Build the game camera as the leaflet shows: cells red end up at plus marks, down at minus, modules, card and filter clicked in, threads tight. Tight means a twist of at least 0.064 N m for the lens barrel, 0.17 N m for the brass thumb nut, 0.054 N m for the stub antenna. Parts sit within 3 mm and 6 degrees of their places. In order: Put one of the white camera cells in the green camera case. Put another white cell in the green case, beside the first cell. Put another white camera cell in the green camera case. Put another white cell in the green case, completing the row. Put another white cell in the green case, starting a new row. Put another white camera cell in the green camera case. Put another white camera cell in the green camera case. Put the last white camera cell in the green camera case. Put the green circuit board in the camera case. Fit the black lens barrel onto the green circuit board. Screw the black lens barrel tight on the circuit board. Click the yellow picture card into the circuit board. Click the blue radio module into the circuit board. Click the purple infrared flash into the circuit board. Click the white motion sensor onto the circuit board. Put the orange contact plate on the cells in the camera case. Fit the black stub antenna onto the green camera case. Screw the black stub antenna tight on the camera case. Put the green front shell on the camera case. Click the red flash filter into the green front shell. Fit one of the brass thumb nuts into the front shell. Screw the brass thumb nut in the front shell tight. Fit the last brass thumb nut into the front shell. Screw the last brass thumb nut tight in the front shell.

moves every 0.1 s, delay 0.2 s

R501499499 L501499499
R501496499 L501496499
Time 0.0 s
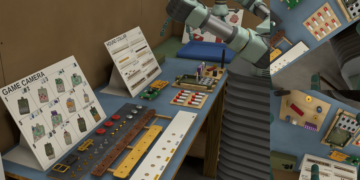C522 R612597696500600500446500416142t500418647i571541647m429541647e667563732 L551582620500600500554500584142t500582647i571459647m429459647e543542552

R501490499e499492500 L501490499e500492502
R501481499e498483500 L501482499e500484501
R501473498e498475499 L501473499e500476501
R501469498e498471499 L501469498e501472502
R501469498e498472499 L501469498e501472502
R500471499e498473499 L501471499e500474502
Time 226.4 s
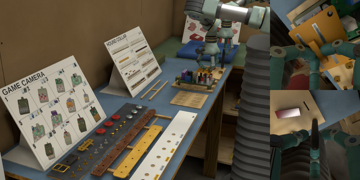C522 R630633722500600500599500510026t500479646i518510647m481510646e685552760 L595638655502600498409503542007t500519632i504495632m492495631e565548600

R501506499 L500501499
R501506499
R501505499 L501501499
R500504499 L501501499
L501503498
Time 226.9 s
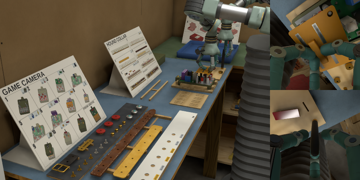C522 R630637722500600500599500510026t500479646i518510647m481510646e684553760 L595639655502600498409503542007t500519632i504495632m493495631e565548601

L501504498
R501499498 L501505499
L501505499
L501505499
L501505499
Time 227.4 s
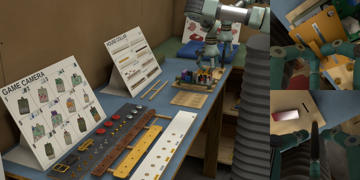C522 R630638722500600500599500510026t500479646i518510647m481510646e683554760 L595641655502600498409503542007t500519632i504495632m493495631e565550601

L501505499
L501505498
L501505498
L501505498
L500505499
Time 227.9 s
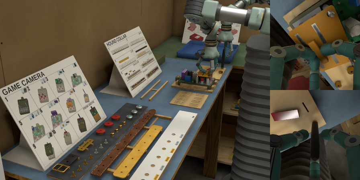C522 R630638721500600500599500510026t500479646i518510647m481510646e683554760 L595643655502600498409503542007t500519632i504495632m492495631e565552601

L500503499
hold
L501499499
hold
hold
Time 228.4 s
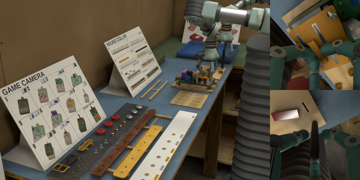C522 R630638721500600500599500510026t500479646i518510647m481510646e683554760 L595645655502600498409503542007t500518632i504495632m493495631e565553602

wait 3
R501499499 Lt500495497i494505495m505504496
R501500499t500503500i496498500m503499500 Lt500499499i499501499m501501499
Rt500504500m504498500 Lt500501500i501499500m499499500
Ri496498500 Lt500503500i502499500m498499500
Rt500504500i495498500m504498500 Lt500504500i503498500m497498500
Rt500504500i496498500m504498500 L500499498t500506500i508496500m492496500
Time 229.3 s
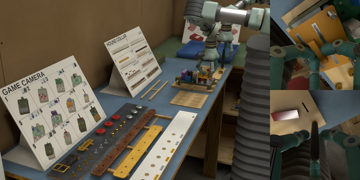C522 R630638721500600500599500510022t500481646i516509647m483510646e684554760 L595645655502600498409503542009t500519632i505494632m492494631e565553602

Rt500504500i495497500m504498500 Lt500508501i513494500m491495500
Rt500504500i495497500m504498500 Lt500507502i511496501m492496501
Rt500502499i496497498m503498498 Lt500506502
Rt500507496i489493493m510494494
Rt500513493i483490488m517490489 Lt500503501i502500500
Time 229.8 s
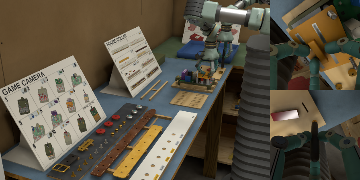C522 R630638722500600500599500510013t500485647i512507648m487507647e684554760 L595645655502600498409503542028t500527632i516489632m483489631e565553602

Rt500515492i482489487m518490488 L500498499t500502501m499500501
L500490498500501500500t500501501
L498480494501502500500
Ri483490489 L489473481501508500500t500497500
Rm517491490 L479472464501515500500t500494500
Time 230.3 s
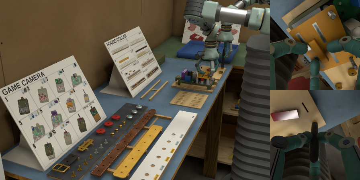C522 R630639722500600500599500510010t500486646i510506646m488506646e683554760 L595644655502600498409503542034t500530633i519489633m481489633e565552601

L467474448501524500500t500493500
L461477438501531500500
L457480433501536500500
L457481432501539500500
R501499499 L458481433501537500500
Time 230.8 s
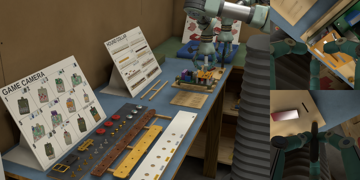C522 R630638721500600500599500510010t500486646i510506646m488506646e683554760 L585633640501600499423501564030t500523633i520489633m481489633e562542582

R501498499 L460482436500534501500e513491428
R499489498501499501500 L467485447500525501500e513497441
R494480494501497500500 L475489460500517501500e510504456
R479474484500491500500 L486492477500509500500e506505476
R462475473500486500500 L494496489
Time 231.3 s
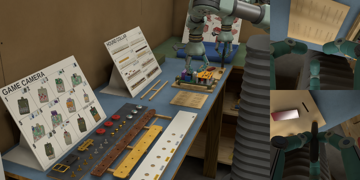C522 R630638721500600500599500510010t500486646i510506646m488506646e684554760 L566626612501600500465500594029t500523633i520489633m481489633e566536548

R447478463500479500500
R440481458500475500500
R438483455500470500500 L500499500
R438484454499468500500
R439484454499466501500
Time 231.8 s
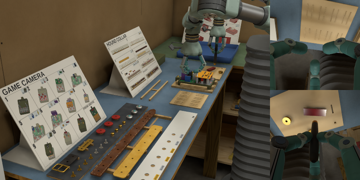C522 R613628710500600500594500533010t500486646i510506646m488506646e663546754 L562624606501600500473500596029t500523633i520489633m481489633e568537541

R439484455499465501500
R439484456500465501500
R438484456500466501500
R439488457500469501500
R442493459499472501500
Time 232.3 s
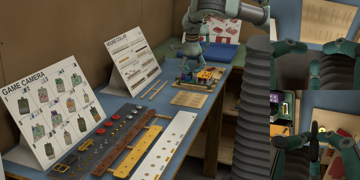C522 R585621690501600500566500575010t500486646i510506646m488506646e635541736 L562624606501600500473500596029t500523633i520489633m481489633e568537541

R452506465499477501500
R462519473499482501500
R477527484500488501500
R490527493500492501500
R498518498i484489489m516490490
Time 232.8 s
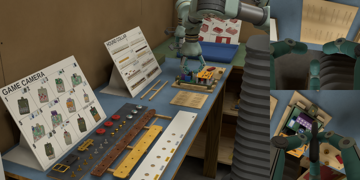C522 R561621673501600499531500595010t500486646i510506646m488506646e616543714 L562624606501600500473500596029t500523633i520489633m481489633e568537541

hold
hold
hold
hold
hold
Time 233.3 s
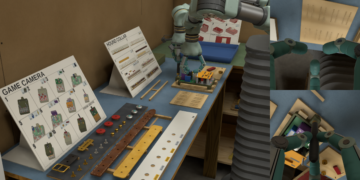C522 R558629671500600499524500597010t500486646i510506646m488506646e613549711 L562624606501600500473500596029t500523633i520489633m481489633e568536541

R502499501
R503498502 L502499502
R503498502
R503498502
hold
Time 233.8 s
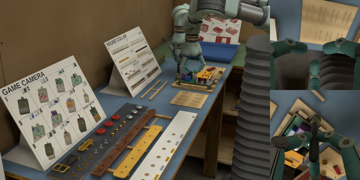C522 R558629671500600499524500597010t500486646i510506646m488506646e613549711 L562624606501600500473500596029t500523633i520489633m481489633e568537541

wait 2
R501499501
R500501502499500499500
R500502503499500498500
hold
R501500501
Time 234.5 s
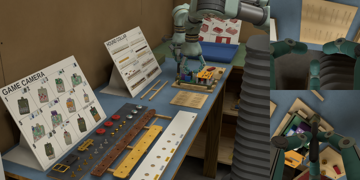C522 R558629672500600499524501597010t500486646i510506646m488506646e613549711 L562624606501600500473500596029t500523633i520489633m481489633e567537542

R502502500
R502504500
R502505500
R501505501
R502505501
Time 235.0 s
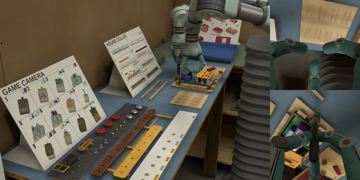C522 R558631672502600499524501597010t500486646i510506646m488506646e613550711 L562624606501600500473500596029t500523633i520489633m481489633e567537542

R502504501
R502498501
hold
hold
hold
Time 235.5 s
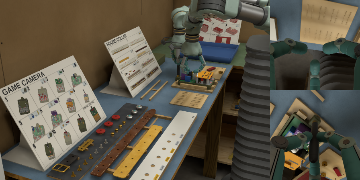C522 R558632672502600499524501597010t500486646i510506646m488506646e613551711 L562624606501600501473500596029t500523633i520489633m481489633e567537542

hold
hold
R502499501500503500500
R502500500500510500500
R503500499500521500500
R503501499501535500500t499515492i485489490
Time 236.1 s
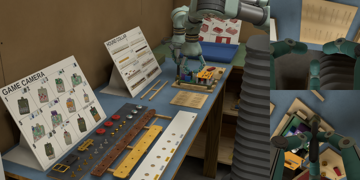C522 R558632672502600499525501597010t500486646i510506646m488506646e613551711 L562624606501600500473500596029t500523633i520489633m481489633e567537542

R502501500501546499500
R502500500501552499500
R502500500501553499500
R502500500501554499500
R502500500501554499500
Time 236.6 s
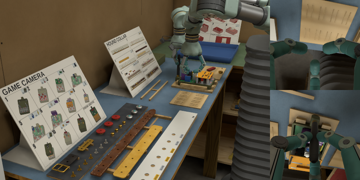C522 R558632672502600499570500571010t500486646i511506646m488506646e613552711 L562624606501600500473500596029t500523633i520489633m481489633e567537542

R502500500501554499500
R502499500501554499500
R501499500501554500500
R501500500501554500500
R501500500501553499500
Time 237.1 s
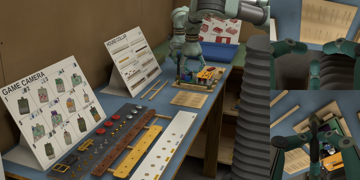C522 R558632672502600499600498498010t500486646i511506646m488506646e613553711 L562624606501600500473500596029t500523633i520489633m481489633e567537542

R501500500501553499500
R501499500501554499500
R501499501501554499500
R501499501501554499500i483489489m515489490
R501500501501554499500
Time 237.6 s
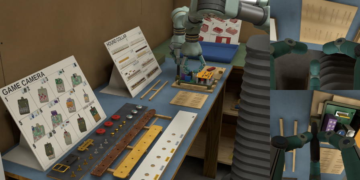C522 R558632672502600499573498431010t500487646i511506646m489507646e613555712 L562624606501600500473500596029t500523633i520489633m481489633e567537542

R502500501501553499500
R502499501501553499500
R502499501502553499500
R501500501502554499500
R502500501501554499500
